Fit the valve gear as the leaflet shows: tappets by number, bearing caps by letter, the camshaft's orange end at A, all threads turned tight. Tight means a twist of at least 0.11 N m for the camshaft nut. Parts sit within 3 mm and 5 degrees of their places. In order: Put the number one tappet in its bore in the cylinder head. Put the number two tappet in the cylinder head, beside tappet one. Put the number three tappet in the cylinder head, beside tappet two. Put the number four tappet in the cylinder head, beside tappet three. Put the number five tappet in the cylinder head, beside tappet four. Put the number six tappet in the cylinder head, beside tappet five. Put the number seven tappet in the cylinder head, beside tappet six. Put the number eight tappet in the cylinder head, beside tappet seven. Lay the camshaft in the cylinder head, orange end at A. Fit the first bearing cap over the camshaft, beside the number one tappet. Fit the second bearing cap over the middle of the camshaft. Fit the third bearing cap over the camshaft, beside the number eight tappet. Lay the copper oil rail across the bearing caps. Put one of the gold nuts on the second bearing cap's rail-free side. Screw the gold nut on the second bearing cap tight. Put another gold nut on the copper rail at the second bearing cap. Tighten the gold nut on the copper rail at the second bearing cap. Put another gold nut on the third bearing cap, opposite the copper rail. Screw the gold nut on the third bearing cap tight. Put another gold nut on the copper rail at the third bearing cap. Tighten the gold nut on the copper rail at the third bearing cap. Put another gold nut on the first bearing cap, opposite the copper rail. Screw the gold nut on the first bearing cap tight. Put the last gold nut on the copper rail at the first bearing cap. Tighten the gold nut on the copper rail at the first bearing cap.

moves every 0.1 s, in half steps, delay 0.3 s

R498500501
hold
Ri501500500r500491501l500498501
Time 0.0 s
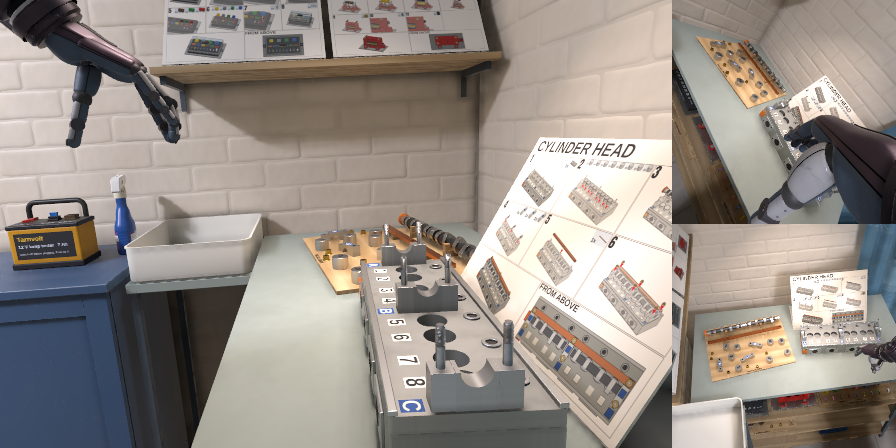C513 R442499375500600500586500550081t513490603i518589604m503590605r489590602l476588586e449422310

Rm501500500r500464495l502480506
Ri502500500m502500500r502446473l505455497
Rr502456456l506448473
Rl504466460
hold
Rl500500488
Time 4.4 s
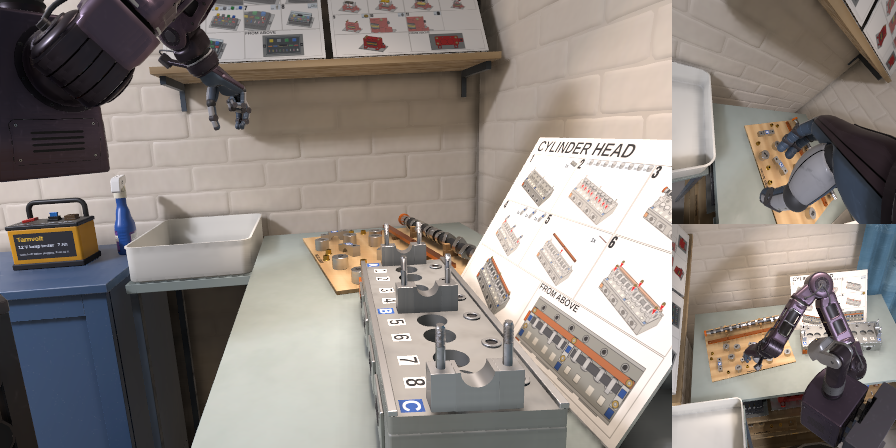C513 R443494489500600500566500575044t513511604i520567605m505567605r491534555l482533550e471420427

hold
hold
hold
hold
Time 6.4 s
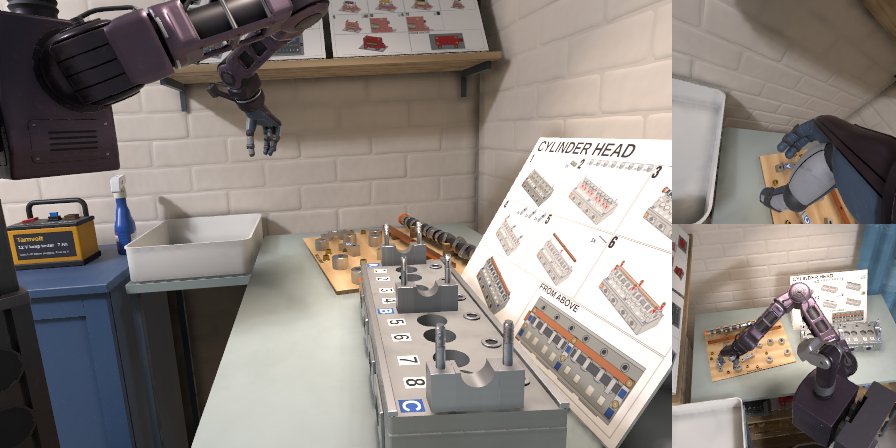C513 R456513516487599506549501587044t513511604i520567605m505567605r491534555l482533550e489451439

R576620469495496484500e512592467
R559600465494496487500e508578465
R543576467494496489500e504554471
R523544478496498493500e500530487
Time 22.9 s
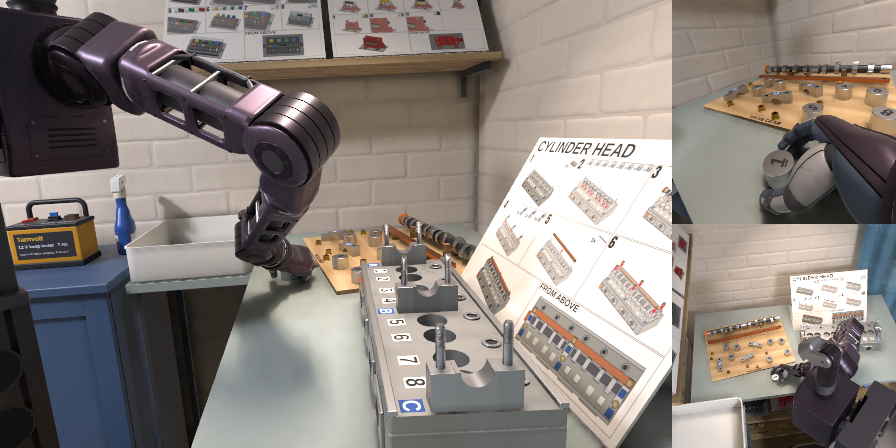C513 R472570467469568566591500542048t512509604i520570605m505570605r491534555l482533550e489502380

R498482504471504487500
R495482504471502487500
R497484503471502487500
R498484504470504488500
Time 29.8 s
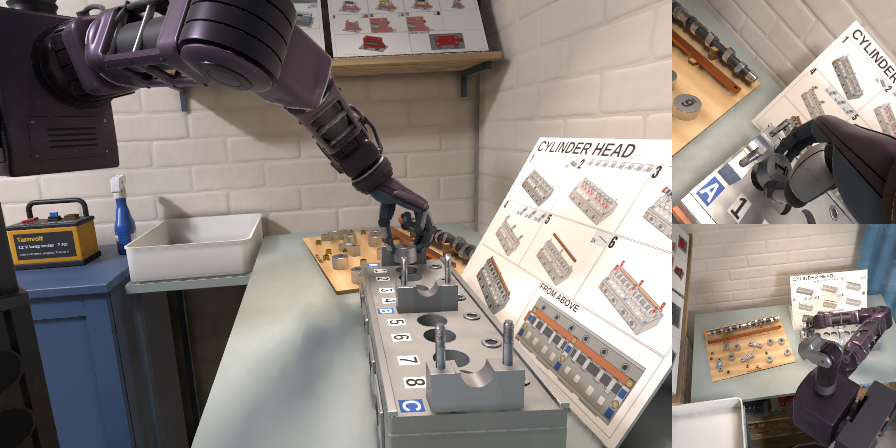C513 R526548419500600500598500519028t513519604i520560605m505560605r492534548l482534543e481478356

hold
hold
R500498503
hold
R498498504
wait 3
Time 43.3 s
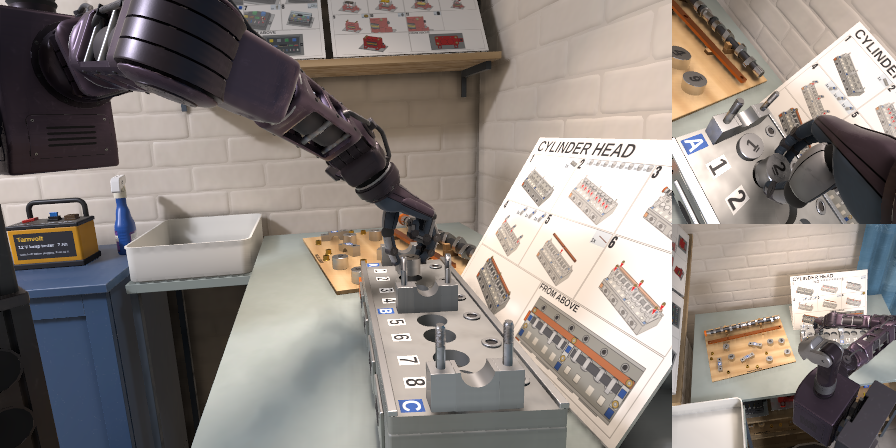C513 R526548409500600500594500535028t513519604i520559605m506559605r492536547l482535543e471481346

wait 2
R498500501
R500502503502500499500e504494502
R500506503e505492503
R500508503502500499500e505494503
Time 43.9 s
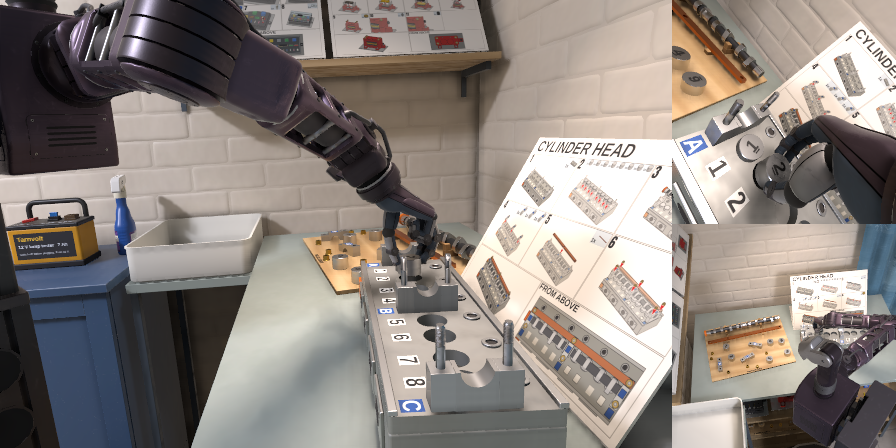C513 R526548409500600500594500535028t513519604i520559605m506559605r492536547l482535543e471481347

R498508501e505492503
R497512500
R498510501
R497512503
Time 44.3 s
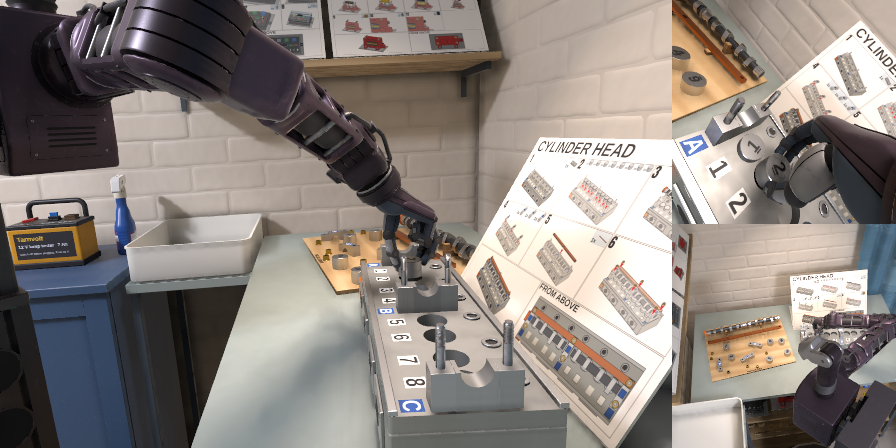C513 R527550410500600501594499535028t513519604i520559605m506559605r492536547l482535543e472480347

R500512503
R498512501
R498508501
R497504503
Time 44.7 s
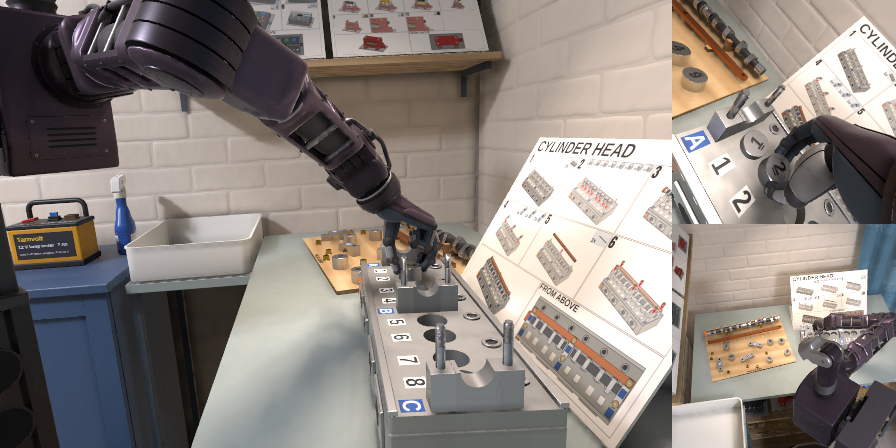C513 R526552409500600501594499535028t512519604i520559605m506559605r492536547l482535543e473479348

hold
hold
R498500501t501513498i499493499m499493498
Rt501505499i500497499m500497499
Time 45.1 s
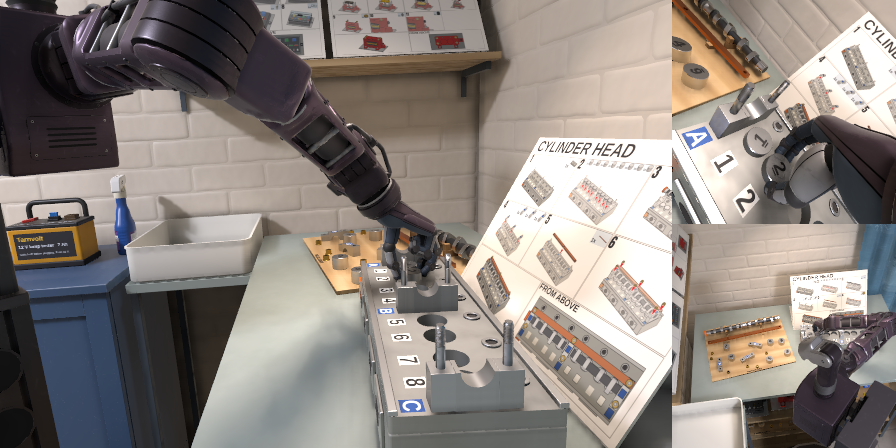C513 R527554409500600501594499535028t512519604i520559605m506559605r492536547l482535543e474479349

Rt500499500i500501500m500501500
Rt500497500i500503500m501503500
Rt500495500i500505500m500505500
Rt500493500i500508500m500508500r500500501l500500502
Rt501492500i500506500m500508500r500499505l500499503
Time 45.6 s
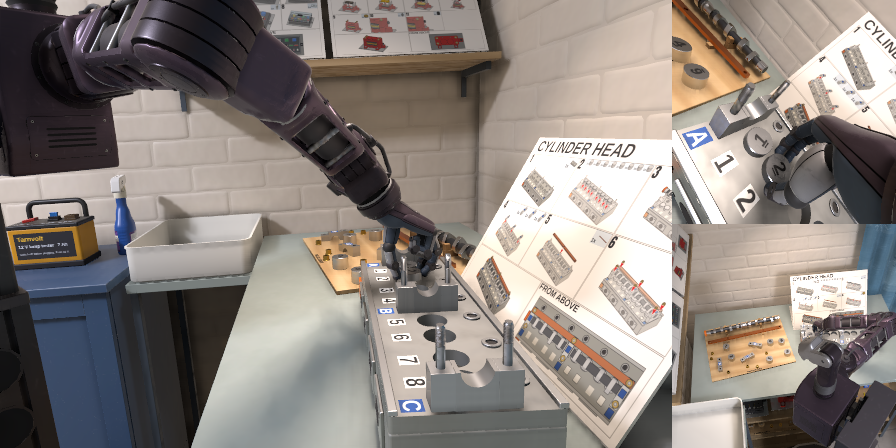C513 R526554409500600501594499535030t512517604i520560605m506561605r492536547l482535543e474479349

Rt501493500i500503500m500506500l501498503
Rm500504500r500499502l500499504
R500486503t500499500m499502500r500499503
R500470503t500502500l500500503
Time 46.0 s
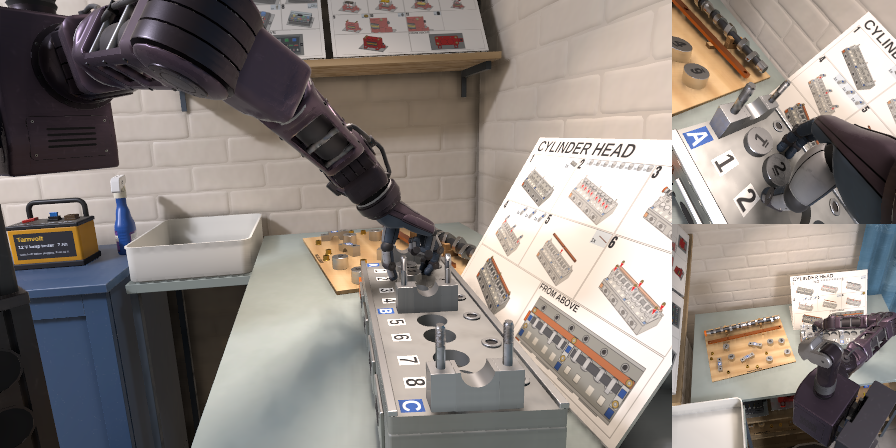C513 R526554409500600501594499535045t512511604i520568605m506568605r492535550l482534545e474479349

R497448503t500503500m500498500
R497430505m500497500r500500502
R495420522
R491422546
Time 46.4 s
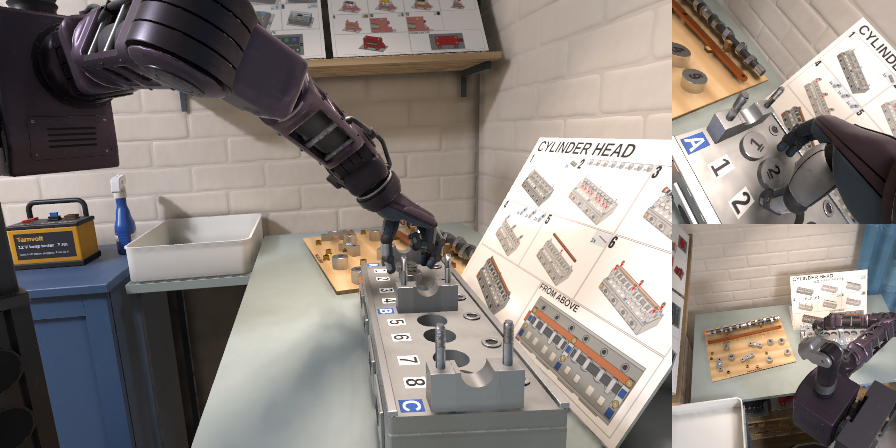C513 R527550410500600501594499535048t513509604i520568605m505571605r492534554l482533549e473479348

R487446575
R482476598
R479498607
R478510609
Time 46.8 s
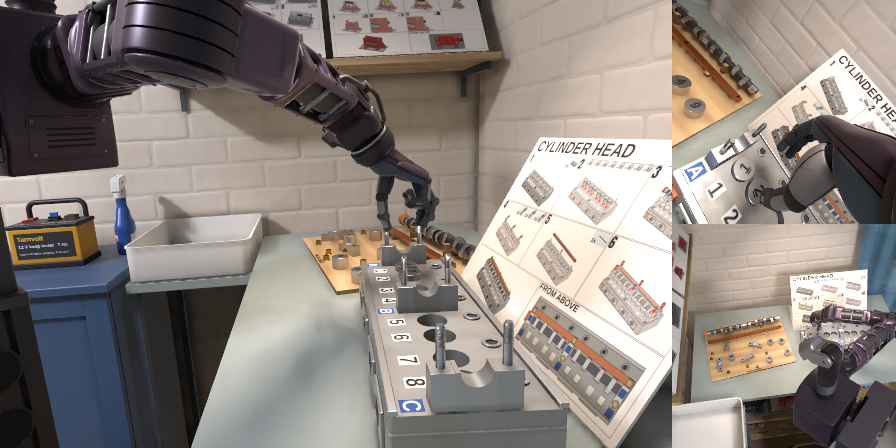C513 R525534415501600501594499535045t513511604i520568605m505568605r492534555l482533550e472478347

R478514609
R478516609
R478514609
R478514609
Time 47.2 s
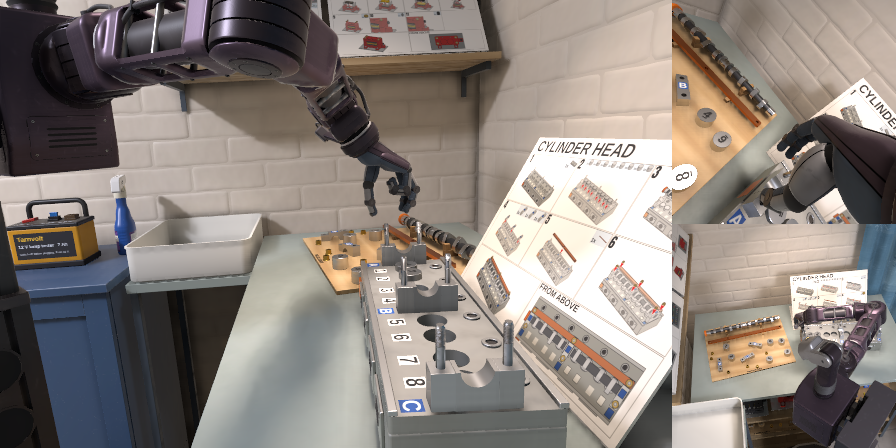C513 R521534437500600501594500535045t513511604i520568605m505568605r492534555l482533550e485475361

R478514609500500500500e535494616
R477514607e524496615
R477514607e516498614
R477514607
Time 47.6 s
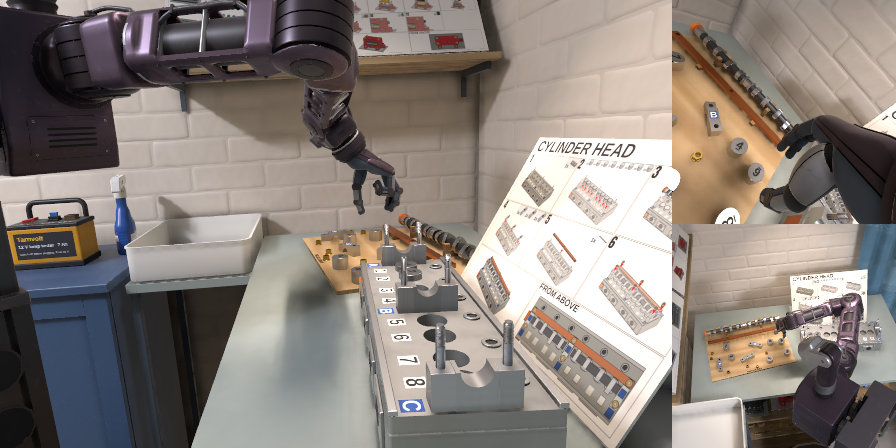C513 R517538459500600500594500535045t513511604i520568605m505568605r492534555l482533550e496473383

R478512606
R475512606
R477512607
R477514604e474512607
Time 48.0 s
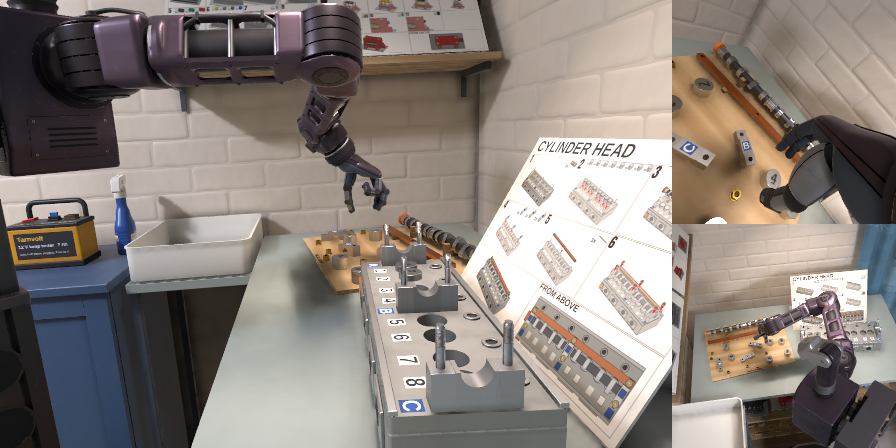C513 R513541482500600500594500535045t513511604i520568605m505568605r492534555l482533550e500473407

R479514600
R481514593
R482522579
R485530564500502500500
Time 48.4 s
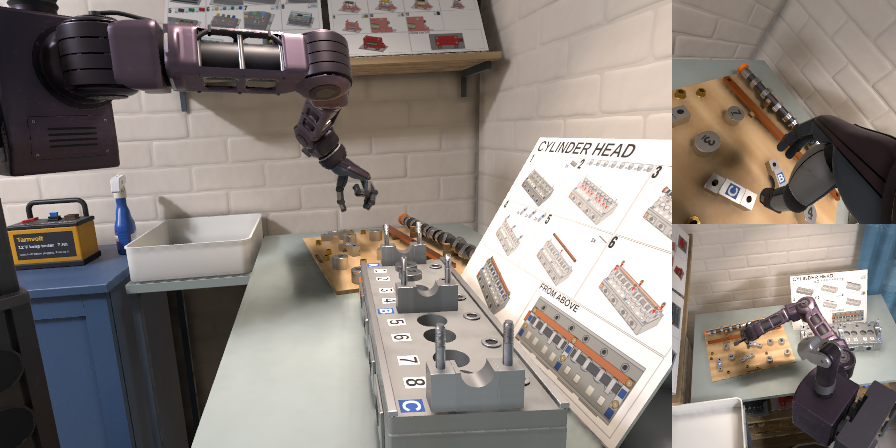C513 R508544504500600500594500535045t513511604i520568605m505568605r492534555l482533550e496476429

R490534547
R493536532
R496534517
R497528505
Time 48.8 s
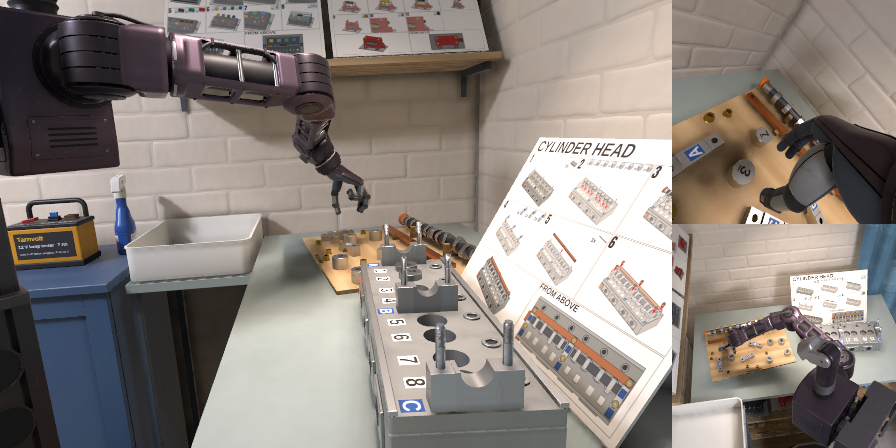C513 R505549519499600500594501534045t513511604i520568605m505568605r492534555l482533550e488481446

R498516501
R499506498
hold
hold
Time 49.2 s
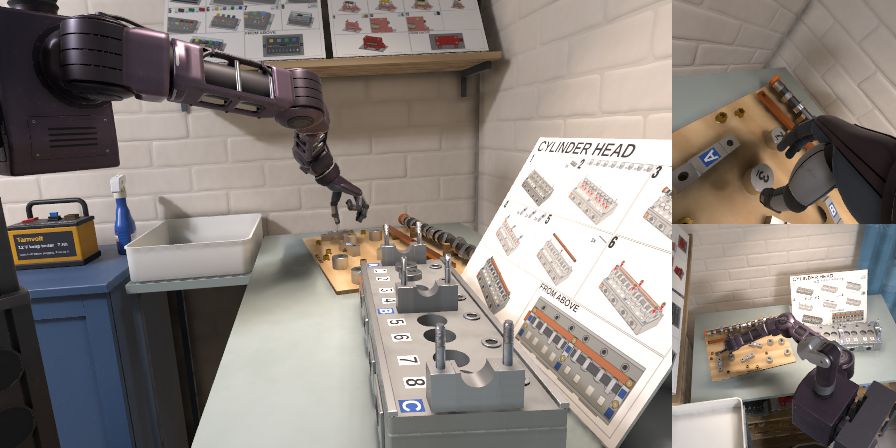C513 R505556523499600500594501534045t513511604i520568605m505568605r492534555l482533550e484486451

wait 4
R497498497
hold
hold
hold
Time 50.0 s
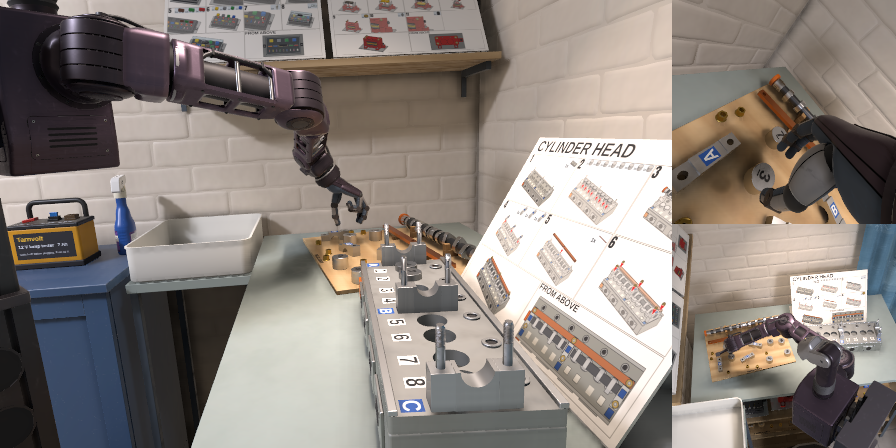C513 R505557523499600500594500534045t513511604i520568605m505568605r492534555l482533550e484487451

R496510501
R496520501500498497500
R496524501
R498524501
R497524500
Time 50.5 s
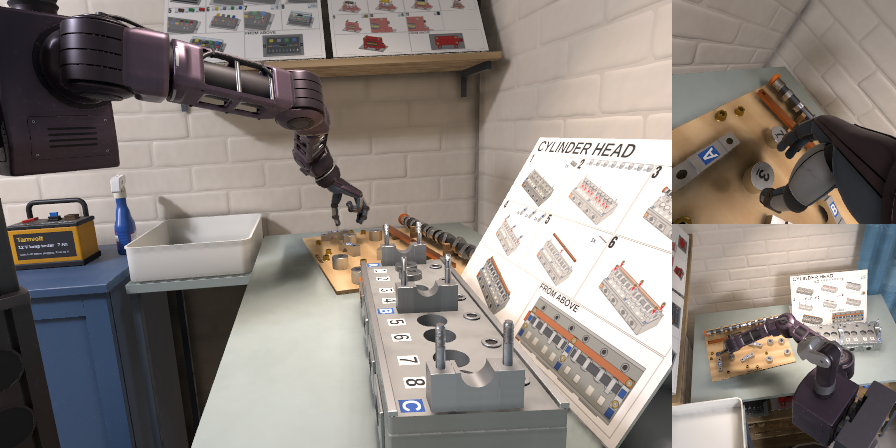C513 R505557522499600500594500534045t513511604i520568605m505568605r492534555l482533550e484487451

R497524500e492510506
R497518500
R498510501
R497504500
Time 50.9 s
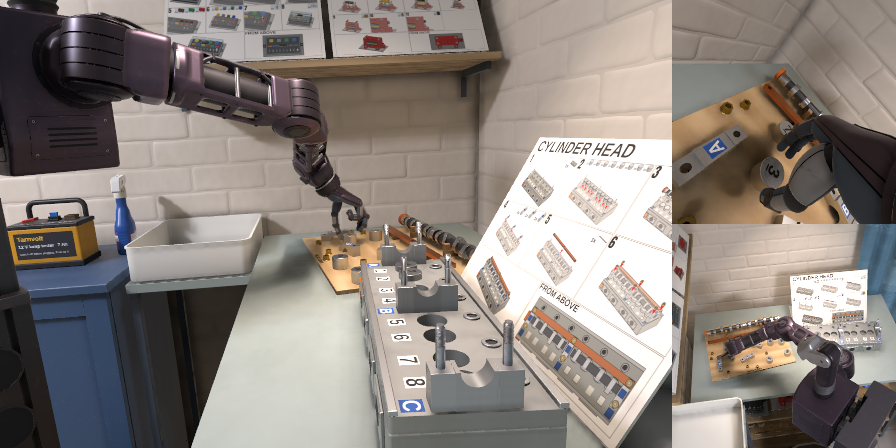C513 R505563523500600500594500535045t513511604i520568605m505568605r492534555l482533550e482491452

hold
hold
hold
Rt500505500i500495500m500495500
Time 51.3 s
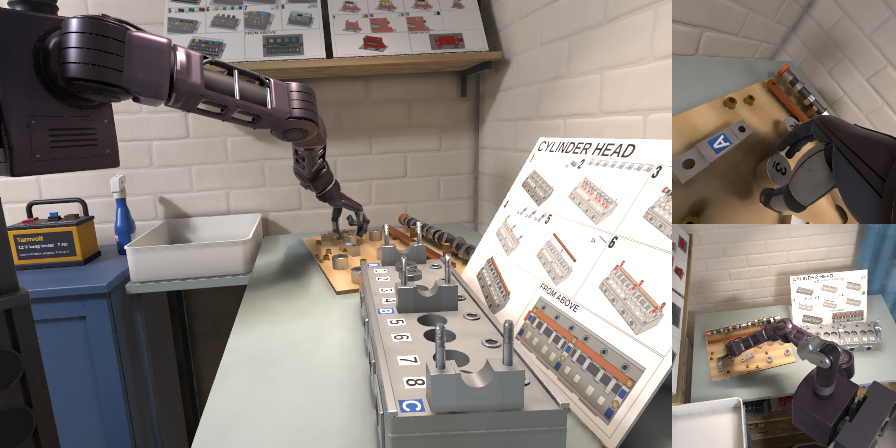C513 R505565523501600500594499535045t513511604i520568605m505568605r492534555l482533550e481492453

hold
Ri500495500m500495500
Rt500504500i500495500m500495500
Ri500495500m500495500
Rt500504500i500495500m500498500
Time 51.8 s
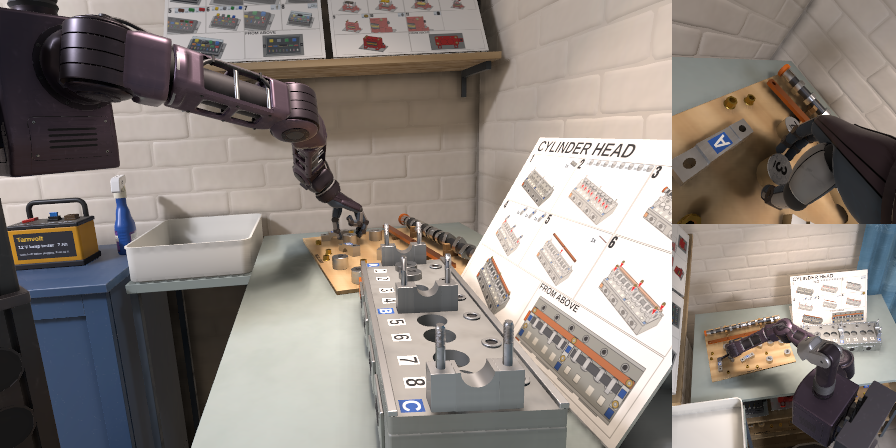C513 R505566523501600500594499535037t513515604i520564605m505564605r492534555l482533550e481492453

Rt500499500i500494500m500501500
Rt500503500i499498500m500498500
Rt500509499i499496499m500495499r500500499l500500499
Rt501512498r500500497l501500498
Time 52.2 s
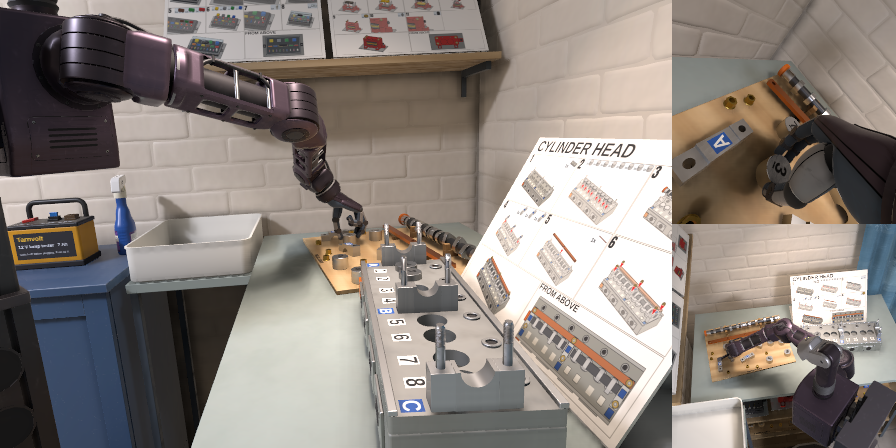C513 R505566523501600500594499535031t513516604i520559606m505561605r492534555l482533550e481492453

R499490498t501509499
R499474498t501510498i499495499l501500498
R502462483r500500498l500500498
R504460455t501510498r500500498
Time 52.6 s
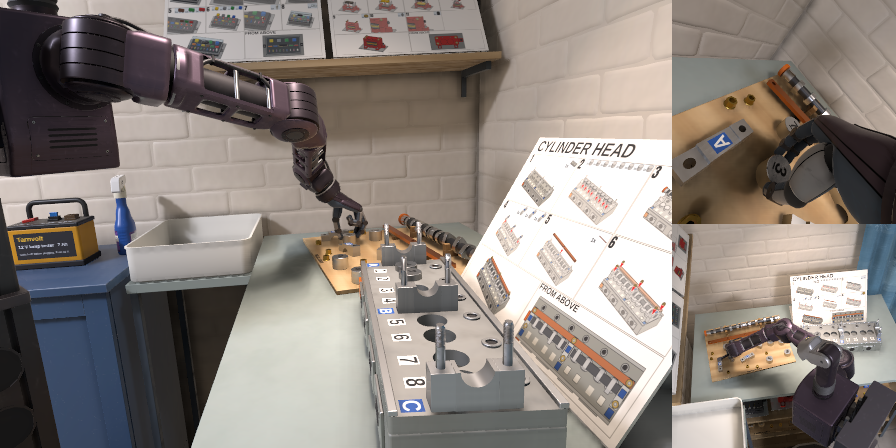C513 R505565523501600500594499535029t513517605i520559606m505560605r492534553l482533548e481492453

R510462427t501511497i499494498m500494498r500500498l500500498
R515462408t501513497i499493498r500500498e552460416
R516462399t501514497m500493498r500500498l500501498e547460410
R516460396r500501498
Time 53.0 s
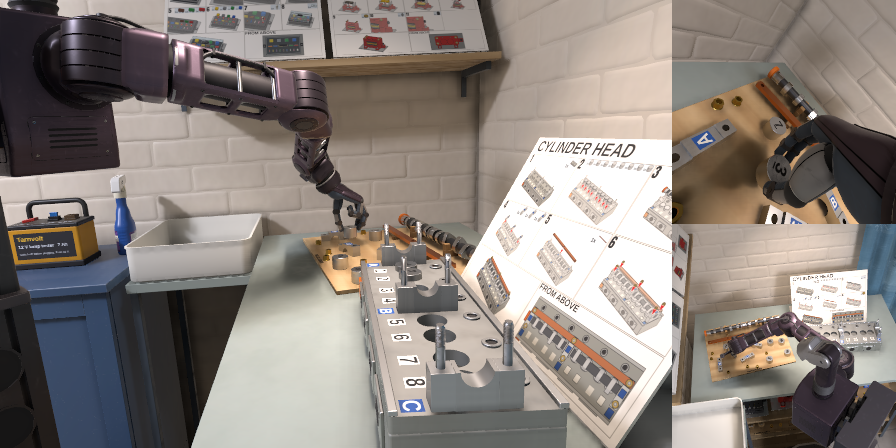C513 R506559517501600500594499535029t513518604i520559606m505560605r492533551l482533546e486487448

R515462395
R516462396l500501499
R516462396
R515460395r499501499l500501499e508472390
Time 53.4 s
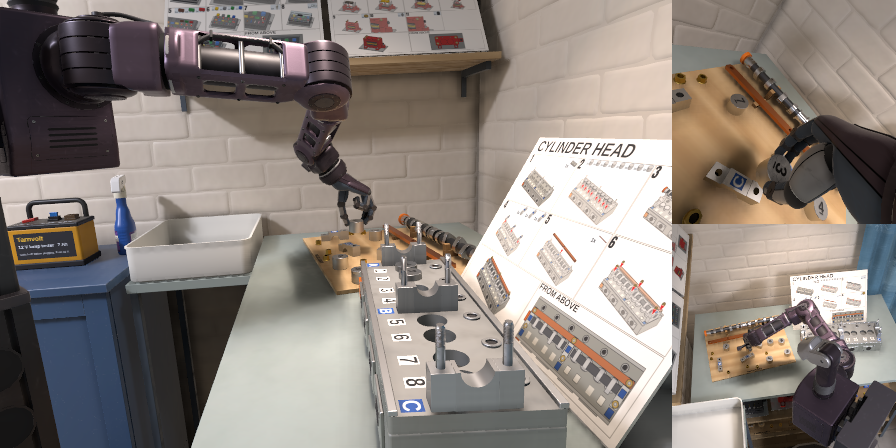C513 R509551496501600501594499535028t513518604i520558605m505559605r492534549l482534544e496480429

R516460394e500474386
R515462395
R516462396
R516462396
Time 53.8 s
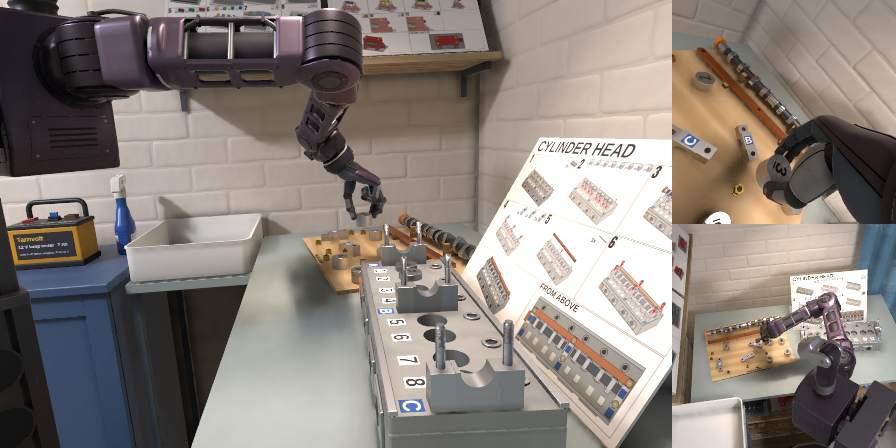C513 R513543475501600501594499535028t513518604i520558605m505559605r492535548l482535543e500475406

R516462396
R516460396
R516462396
R517462398
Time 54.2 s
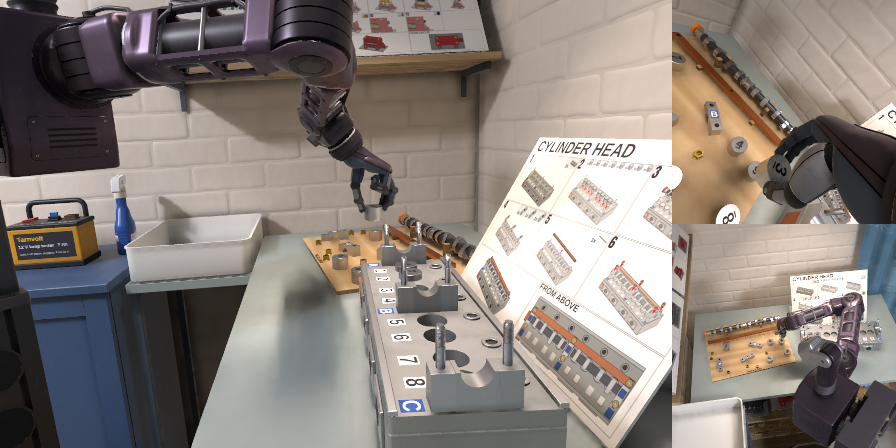C513 R517535453501600501594499535028t513518604i520558605m505559605r491535547l482535543e496472382

R517462398
R516462399
R514462398e423530428
R516464399e429532445
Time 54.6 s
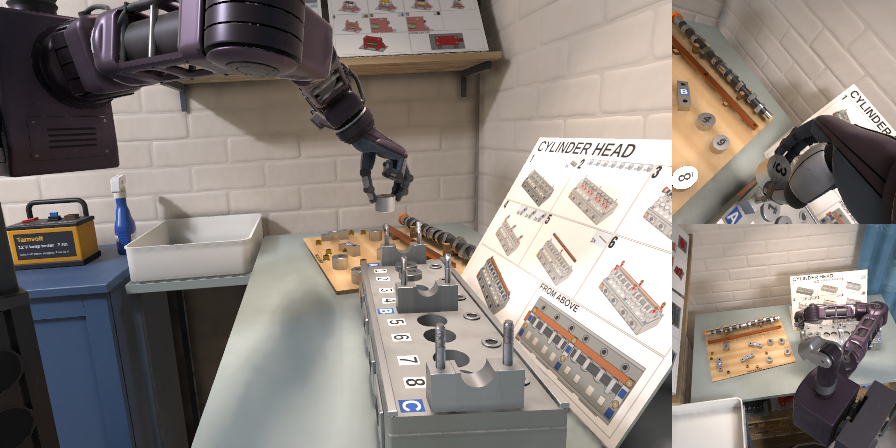C513 R521527431501600501594499535028t513518604i520558605m505559605r491535547l482535543e484475359

R517482401
R516512406
R513546427
R507572461
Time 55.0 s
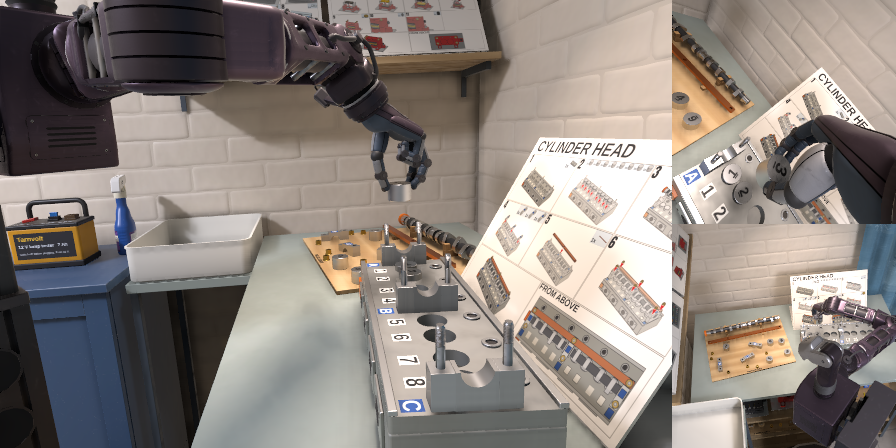C513 R524520410501600501594499535028t513518604i520558605m505559605r491535547l482535543e469480345

R503584487e492512496
R499582498e501512502
R498570501e507510505
R498558501e507508505
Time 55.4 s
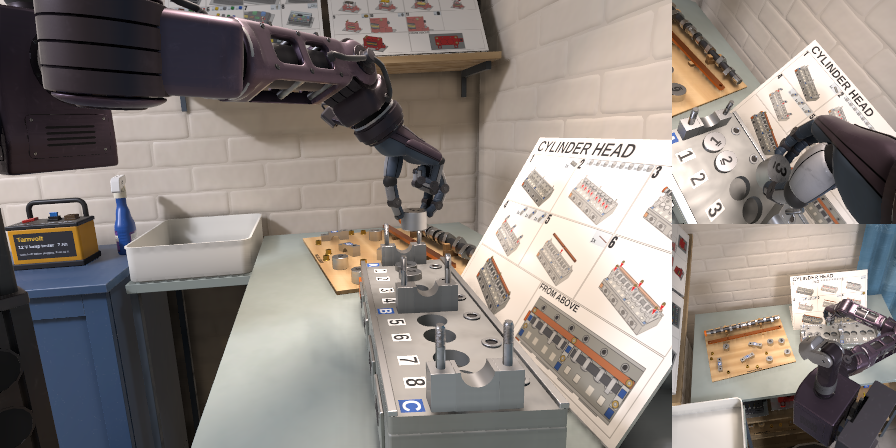C513 R527531397501600500594499535028t513518604i520558605m505559605r491535547l482535543e459483339

R500544503
R498534504
R498522504
R498508501
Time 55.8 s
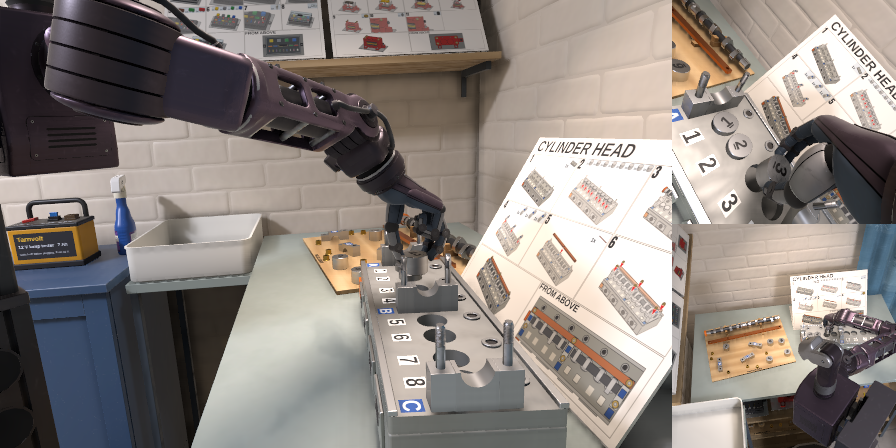C513 R527545397501600500594499535028t513518604i520558605m505559605r491535547l482535543e460485340

R498500501
Rt500514497i500494499r500501499
hold
hold
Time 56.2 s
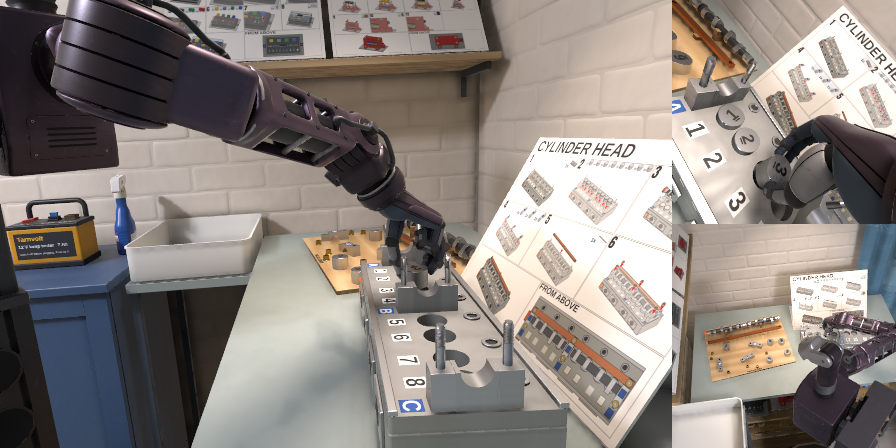C513 R527549397501600500594499535028t513518604i520558605m505559605r491535547l482535543e461486340

hold
R500500503
R501500504
hold
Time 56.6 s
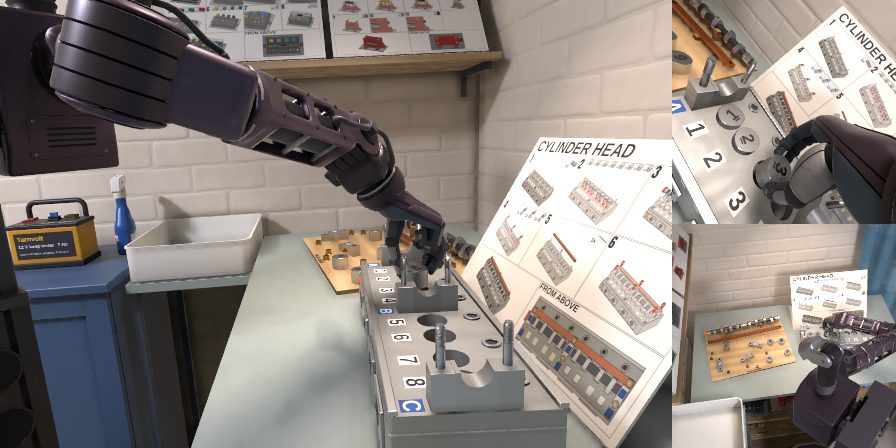C513 R527549397501600500594499535028t512518604i520558605m505559605r491536547l482535543e461486340

hold
hold
R498500504499498498500
R498500504496498498500
R499504506
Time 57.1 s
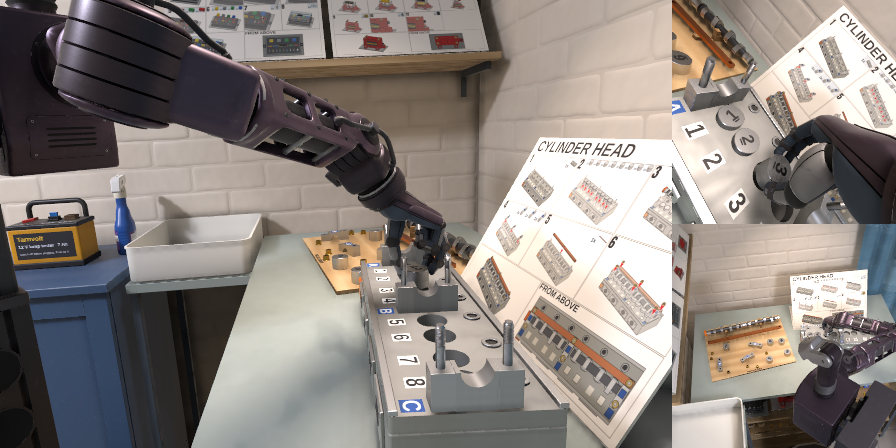C513 R527549397501600500594499535028t512518604i521558605m505559605r491536547l482535543e461486341

R498508504497500500500
R498510504
R498510501
R498512501t502514497m500493497
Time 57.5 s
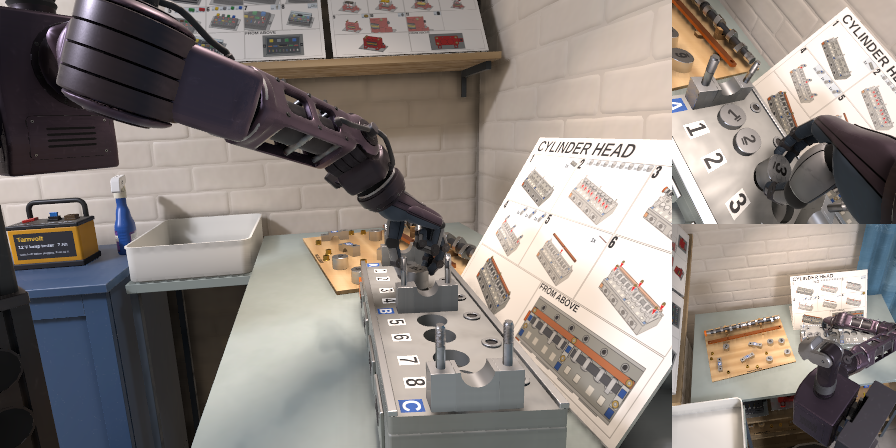C513 R527550398501600498593499536028t512518604i521558605m505559605r491536547l482535543e462485341

R497514503
R500512503
R498510501
R498506501
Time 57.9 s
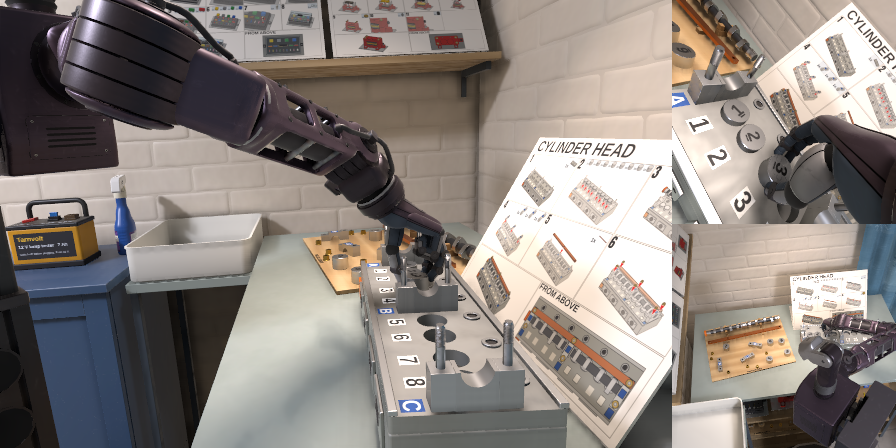C513 R527552398502600498593499536028t512518604i521558605m505560605r491536547l482535543e463486341

hold
hold
Rt502509498i499496499m500496499
Rt500502500i500499500m500499500
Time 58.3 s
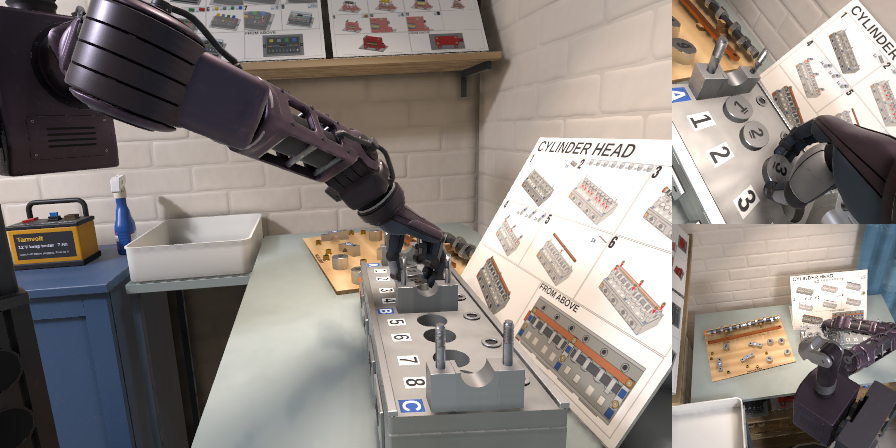C513 R527554398502600498593499536028t512518604i521558605m505559605r491536547l482535543e463486342

Rt500498500i500502500m500502500
Rt500496500i500504500m500503500
Rt500494500i500509500m500506500r500500501l500500501
Rt500493500i500510500m500507500r500499503l501498502
Rt500497500i499509499m500505500l501498503
